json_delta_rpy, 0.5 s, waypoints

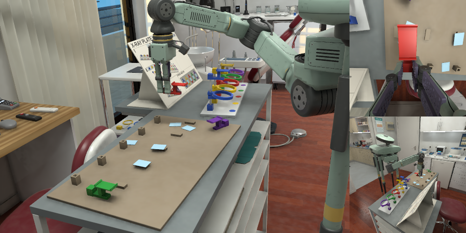R 665 160 150, 2 1 -100, -38 93 0, 17. Base. Camera -137 894 468, 67 -64 -37, -71 -70 -7

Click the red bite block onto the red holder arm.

{"arm": {"position": {"x": 29.1, "y": -197.2, "z": 48.6}, "rotation": {"roll": 0.1, "pitch": -0.5, "yaw": 3.7}, "grip": 0.08}, "base": {"forward": -0.2, "left": -0.2, "turn_left": 0.0}}
